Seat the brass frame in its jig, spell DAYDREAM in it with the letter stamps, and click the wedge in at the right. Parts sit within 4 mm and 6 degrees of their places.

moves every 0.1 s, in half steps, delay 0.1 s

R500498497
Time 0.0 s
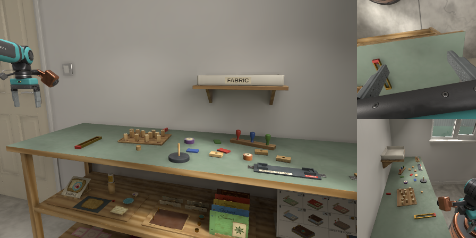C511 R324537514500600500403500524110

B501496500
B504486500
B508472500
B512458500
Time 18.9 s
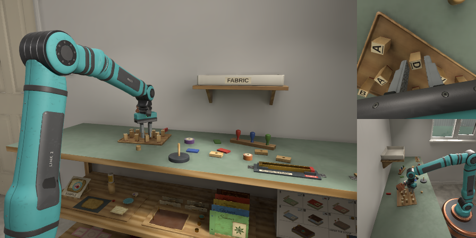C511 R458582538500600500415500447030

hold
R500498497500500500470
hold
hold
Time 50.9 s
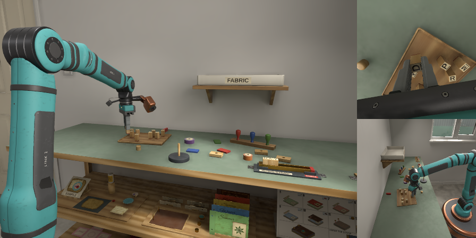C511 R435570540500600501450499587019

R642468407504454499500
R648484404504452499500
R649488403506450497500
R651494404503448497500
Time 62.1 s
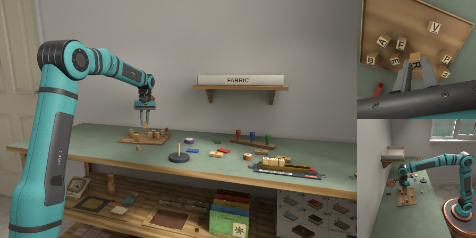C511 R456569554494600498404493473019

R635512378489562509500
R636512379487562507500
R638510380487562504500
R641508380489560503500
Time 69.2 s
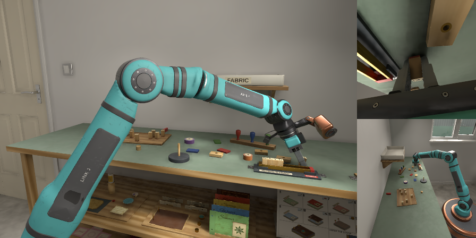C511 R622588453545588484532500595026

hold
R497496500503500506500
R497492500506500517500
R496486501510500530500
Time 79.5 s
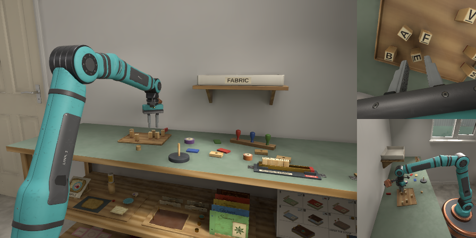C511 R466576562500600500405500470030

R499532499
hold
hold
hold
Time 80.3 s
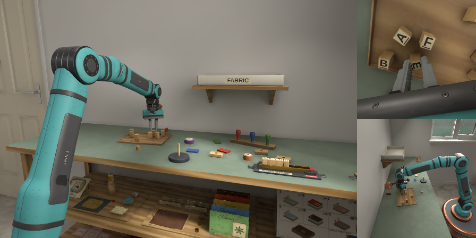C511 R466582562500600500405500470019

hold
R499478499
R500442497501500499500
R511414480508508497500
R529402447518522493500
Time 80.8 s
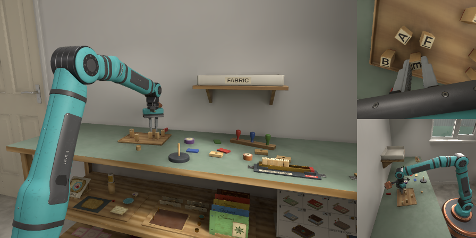C511 R466579562500600500405500470019

R553422409528536491500
R571454379537546488500
R584484364542552488500
R591504357545552488500
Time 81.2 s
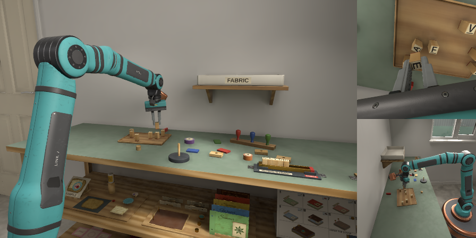C511 R473568550505599513401507487019

R597512354544552490500
R602512354540548491500
R608510356535546493500
R615506361530544496500
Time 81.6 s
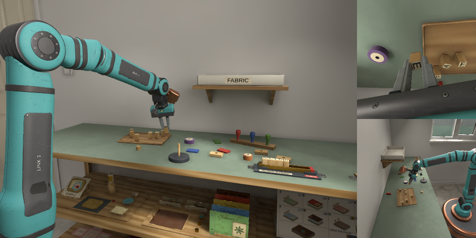C511 R487570529515593532402511515019

R624500366524544498500
R632494372517542503500
R639490379510542507500
R644486383506544511500
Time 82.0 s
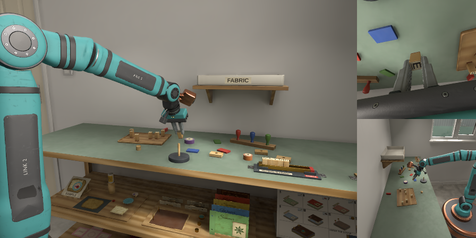C511 R505570510523589540408507537019

R646482389502546516500
R649480392500548520500
R652478397497550523500
R654480399495552525500
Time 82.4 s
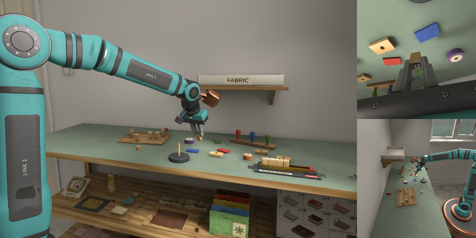C511 R527568493525590536418499558019

R655478400493554527500
R655478400493556527500
R654478401493560527500
R654478401492562528500
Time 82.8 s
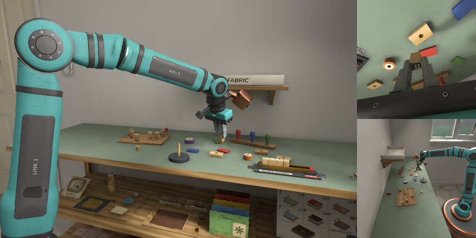C511 R549565479520594528438490578019

R655478403490564527500
R655480403490564527500
R655480403489566526500
R655482403487568524500
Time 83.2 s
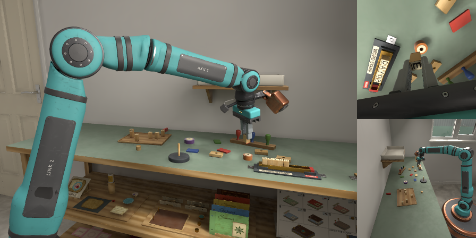C511 R572562464514597519468487594019

R655484403486570523500
R655488403483570523500
R645508407483568520500
R625540416483566520500
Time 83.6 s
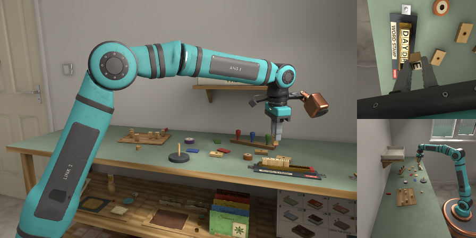C511 R595560450507599509504491600019

R586572436486554514500
R535596464490538510500
R500590486
R486560497
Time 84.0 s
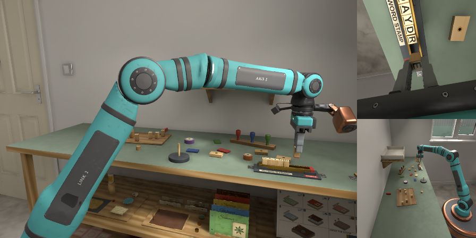C511 R608570441500600501531499595019

hold
hold
hold
hold
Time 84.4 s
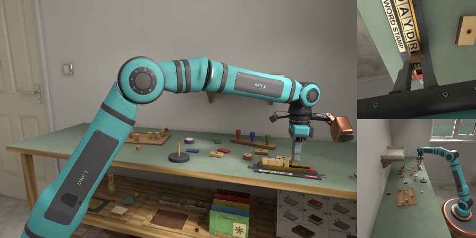C511 R606576441500600500533500594019

hold
hold
hold
R496496499
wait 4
R493500501
R489502503
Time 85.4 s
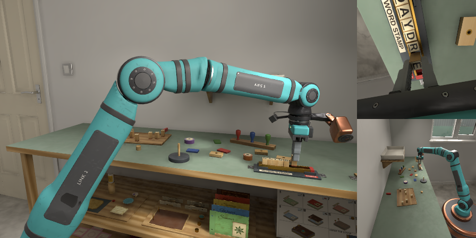C511 R606576441500600500533500594019

R487508504
R490512501
R493516501
R494518500
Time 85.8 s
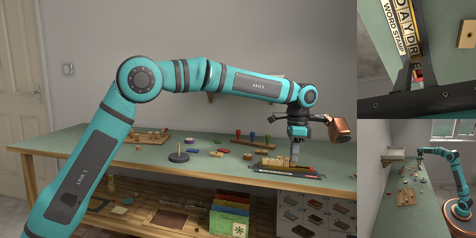C511 R605577442500600500533500594019

R496520499
R496518499
R497514497
hold
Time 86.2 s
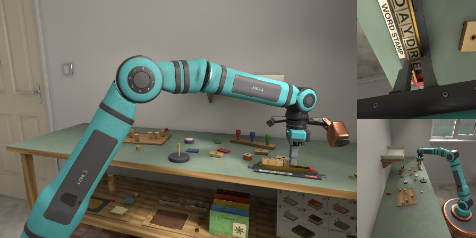C511 R604581442500600500533500594019

hold
hold
R497498500500500500511
hold
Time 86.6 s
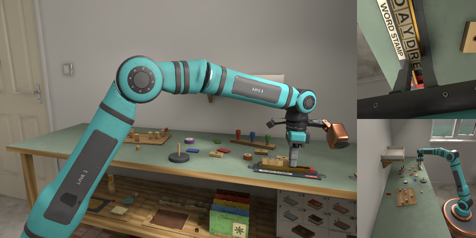C511 R604582442500600500533500594019

hold
R499496499
R499490499
R493462501499498499500
R483434509500496497500
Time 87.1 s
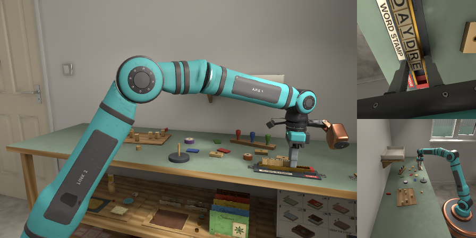C511 R604582442500600500533500594030

R451418530501490496500
R417424553503484494500
R384448574503478491500
R366468587504474490500
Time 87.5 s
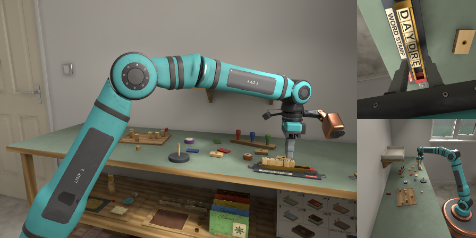C511 R600573445501600500529499596030

R359486591504472487500
R358494593506472489500
R356500594504472487500
R356500594503472489500
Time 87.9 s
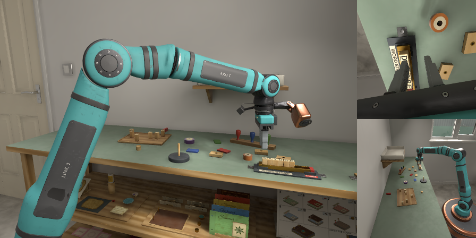C511 R580569458507600502516496599030

R355502596503470489500
R356502597503470489500
R356504597503470489500
R358504596503472489500
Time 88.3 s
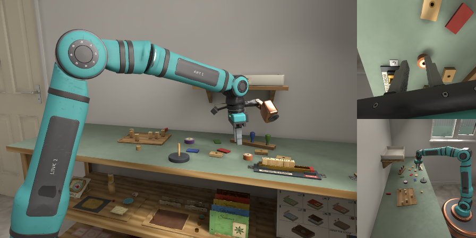C511 R559570473512599505501495600030

R356504597503472489500
R356504597503472489500
R358502598501472487500
R358502598501470487500
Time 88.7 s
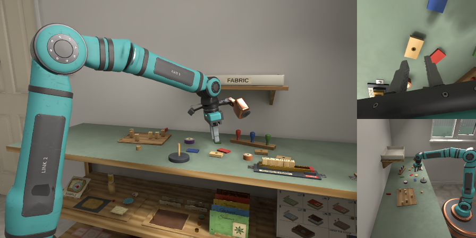C511 R539571487518598508486495599030

R358502598500470489500
R359502600499468490500
R359500603497468492500
R362500606496466493500
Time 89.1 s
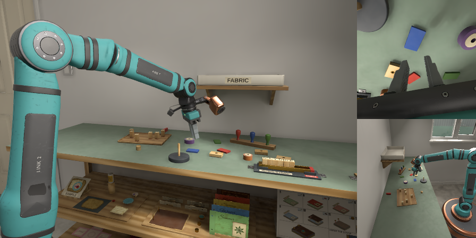C511 R518572502523597510471497596030

R363496610491462497500
R366494613489458500500
R372490618484454507500
R378486624482448513500
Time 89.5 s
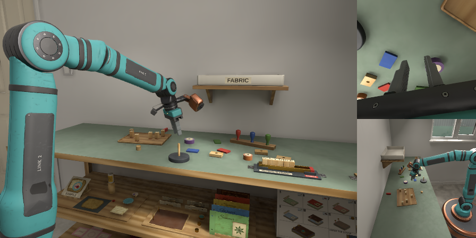C511 R498572518524597511454501589030

R383484629479444521500
R392486632478440528500
R410504619480444531500
R428522598483454528500
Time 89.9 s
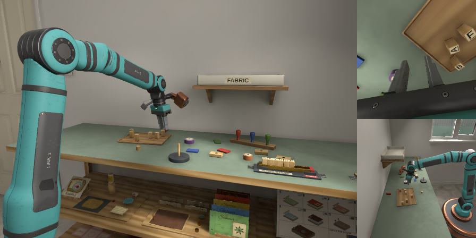C511 R481570537514599506431505573030

R455526565490468521500
hold
hold
hold
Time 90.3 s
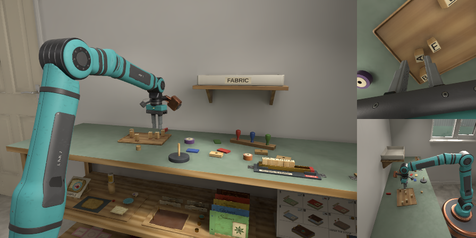C511 R472574550501600500418501557030

hold
hold
R499498499
hold
hold
R500498497
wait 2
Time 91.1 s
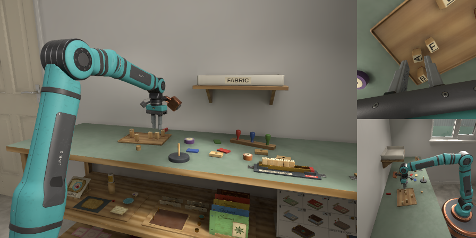C511 R472574550500600500417500556030

R499518499
R499538499
R499550499
R499548499
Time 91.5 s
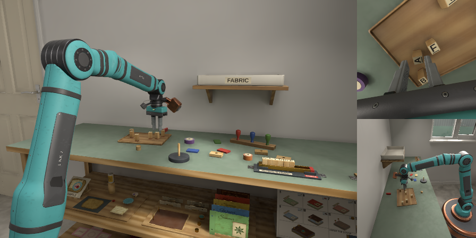C511 R472577550500600500417500556030

R499532499
hold
hold
hold
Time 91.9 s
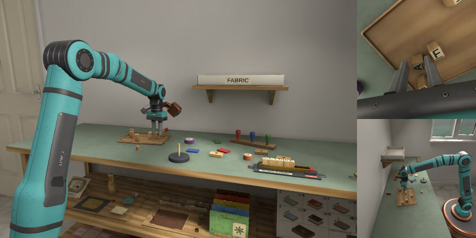C511 R472582550500600500417500556030

hold
R499498499500500500470
hold
hold
hold
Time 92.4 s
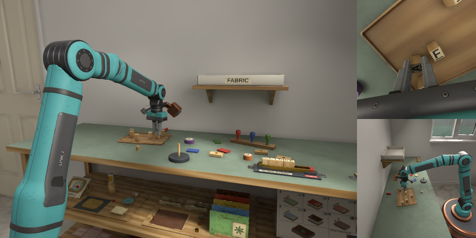C511 R472583550500600500417500556019

R500490497
R501462496
R507428490499494499500
R532412464494474497500
R562416432487452496500
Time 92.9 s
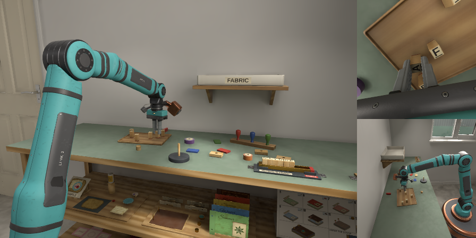C511 R472579550500600500417500556019

R593446400483432494500
R614476382479420496500
R624498372477418497500
R628510371476418499500
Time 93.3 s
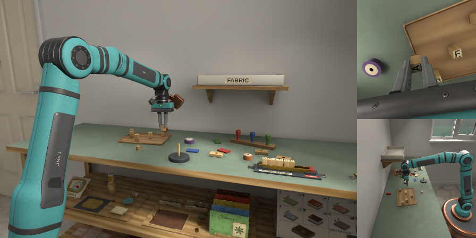C511 R483569538503600494405504530019

R631514373477422500500
R632514375480426503500
R635510378483432506500
R636506379484436507500
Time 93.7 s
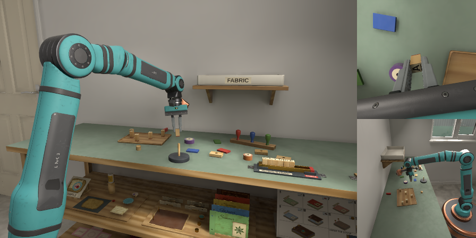C511 R502571520507599485401505489019

R638502383487442507500
R639498385490446507500
R641494386492450509500
R642490387494452509500
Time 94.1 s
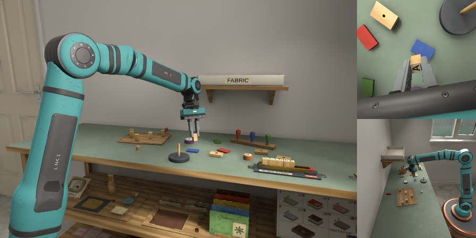C511 R523572502508598481409499459019

R644488392497456509500
R644486394497458509500
R644482397500462508500
R644480397501464507500
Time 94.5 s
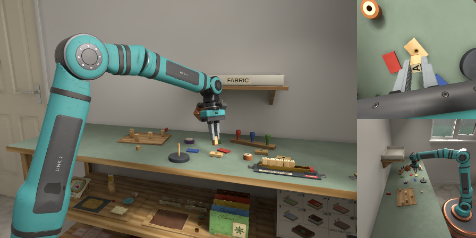C511 R544571486508598481421494438019

R645476399504466507500
R645474399506466508500
R645474402507466510500
R645474402509468508500
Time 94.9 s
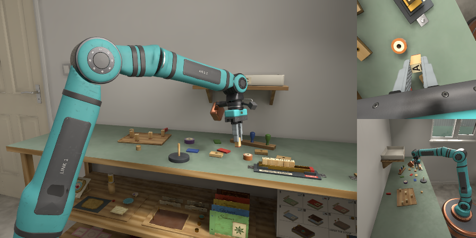C511 R565568471506598484434492425019

R646474403509470508500
R646472403510470507500
R645474404513470507500
R642482404513470507500
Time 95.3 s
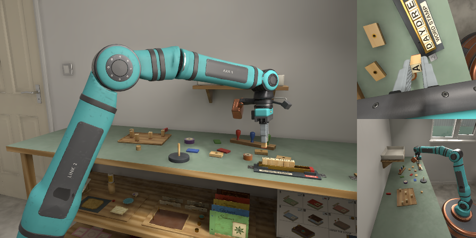C511 R587565457503599490448493415019

R632506409514470506500
R615534417514472506500
R570568443
R524584470507488501500
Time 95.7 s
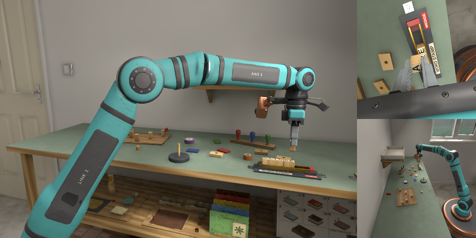C511 R607565443501600497462498407019

R494570489
R487542499
hold
hold
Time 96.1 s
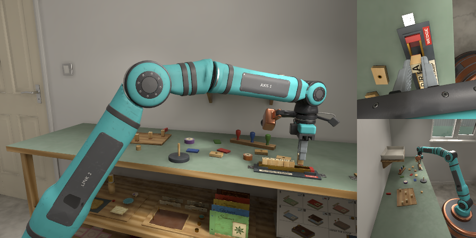C511 R611576440500600500467500406019

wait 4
R497496500
hold
hold
R489502500501500507500
R484508502504500513500
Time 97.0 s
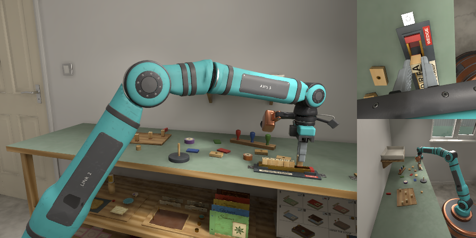C511 R610577440500600500467500406019

R483514500506500514500
R487518501
R492518500
R492520500
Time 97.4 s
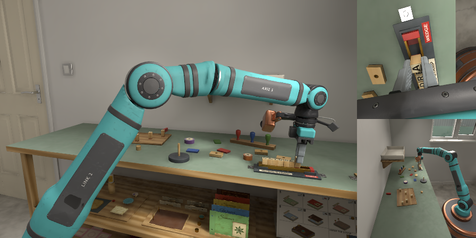C511 R609578440494600502467500406019

R494520500
R496518499
R497512500
hold
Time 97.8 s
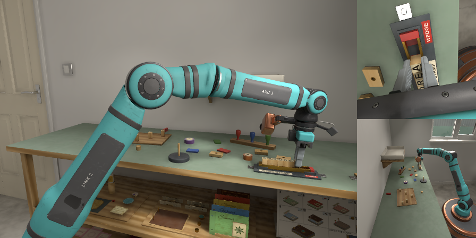C511 R608582440494600503467500406019

hold
hold
R501492499499500499500
R506480497497500494500
R511466497496500490500
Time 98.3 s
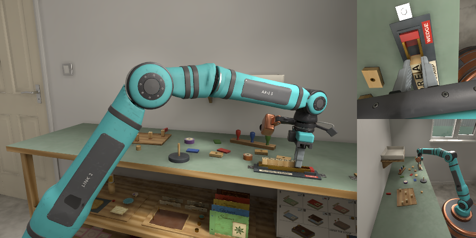C511 R608582440494600502467500406019

R513456496496500487500
R508462497
hold
hold
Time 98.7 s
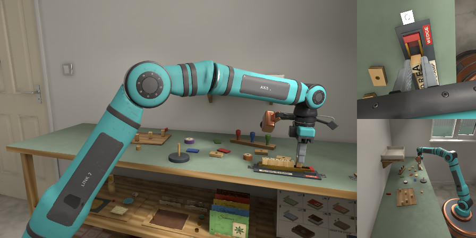C511 R610577440499600500467500406019

hold
hold
R493502499503500506500
R487508499506500511500
R487514499506500514500
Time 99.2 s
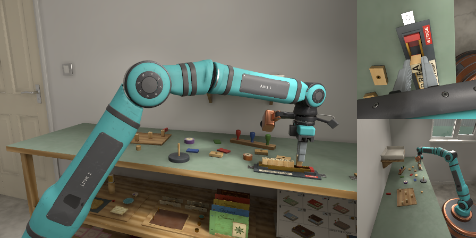C511 R610577440499600500467500406019

R489518500
R490518501
R490520501
R492520500
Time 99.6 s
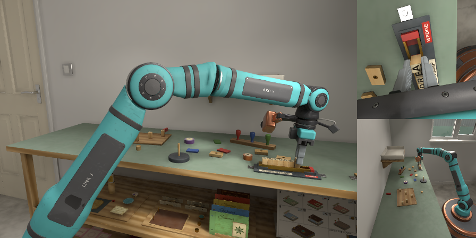C511 R609580440493600502467500406019

R494518500
R496514499
hold
hold
